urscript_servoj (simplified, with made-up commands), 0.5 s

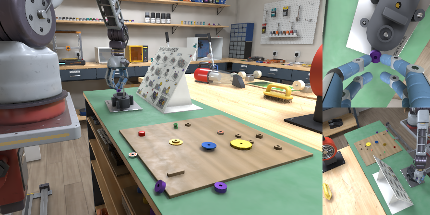R joints -57 52 84 8 43 -148, 551 564 80, -6 7 -100, -94 -35 3, 14, tips 18 -15 146, 18 15 146, -18 14 147, -18 -15 147. Torso joints 520. Base. Camera 288 -566 289, 39 88 -27, 91 -41 0
servoj([-1.0032, 0.9008, 1.4712, 0.1323, 0.7472, -2.5865])
rq_move(227)
set_thumb([0.018, -0.015, 0.146])
set_index([0.018, 0.015, 0.146])
set_middle([-0.018, 0.014, 0.147])
set_ring([-0.018, -0.015, 0.147])
set_torso([0.520])
set_base([0.000, 0.000, 0.0000])

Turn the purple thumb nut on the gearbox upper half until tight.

servoj([-1.0016, 0.9010, 1.4750, 0.1254, 0.7321, -2.4693])
rq_move(244)
set_thumb([0.018, -0.011, 0.146])
set_index([0.018, 0.010, 0.146])
set_middle([-0.018, 0.009, 0.147])
set_ring([-0.018, -0.010, 0.147])
